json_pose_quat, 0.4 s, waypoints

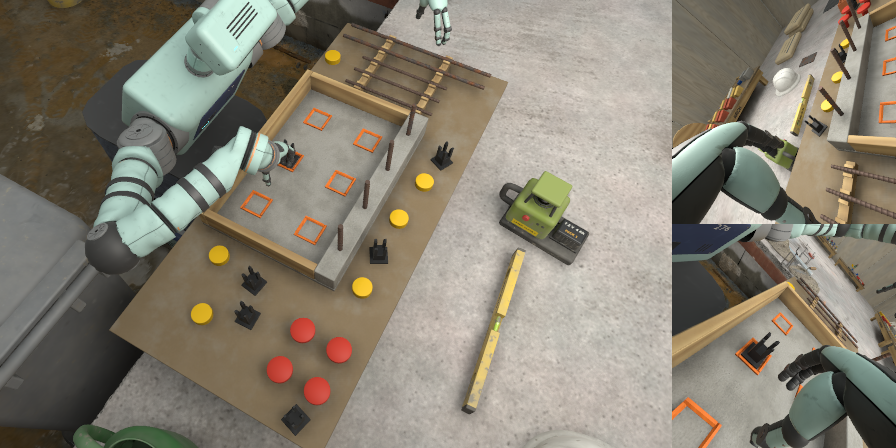R 433 -115 315, -1 -8 -100, 4 100 -8, 54, tips 13 6 105, 18 73 106, 3 72 105. L 587 345 433, 0 0 -100, -82 57 0, 81, tips 13 10 103, 18 -89 104, 3 -90 105. Base. Camera 844 -593 1217, -22 41 -88, 88 48 0
{"right": {"position": [0.433, -0.115, 0.315], "rotation": [0.005, -0.019, -0.999, 0.038], "gripper": 0.054, "thumb": [0.013, 0.006, 0.105], "index": [0.018, 0.073, 0.106], "middle": [0.003, 0.072, 0.105]}, "left": {"position": [0.587, 0.345, 0.433], "rotation": [0.001, 0.461, -0.887, 0.001], "gripper": 0.081, "thumb": [0.013, 0.010, 0.103], "index": [0.018, -0.089, 0.104], "middle": [0.003, -0.090, 0.105]}, "base": [0.000, 0.000, 0.000]}

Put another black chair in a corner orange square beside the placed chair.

{"right": {"position": [0.473, -0.257, 0.298], "rotation": [0.005, -0.064, -0.997, 0.052], "gripper": 0.052, "thumb": [0.013, 0.007, 0.105], "index": [0.018, 0.072, 0.106]}}
